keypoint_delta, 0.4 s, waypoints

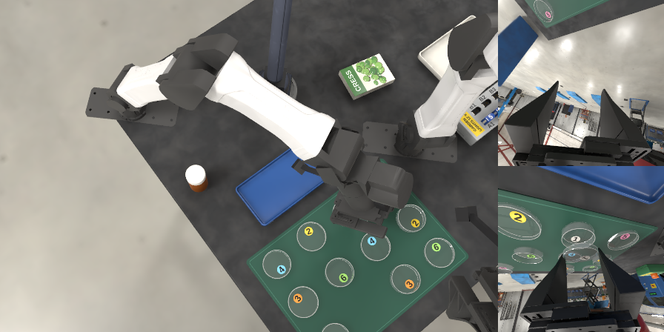R 198 933 210, 43 88 -21, 43 1 90, 57. L 329 754 19, -14 78 -61, 98 18 1, 75. Camera 974, -1 95 31, 100 1 0

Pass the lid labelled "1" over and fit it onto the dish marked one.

R495508502496504508492504500 L500500500
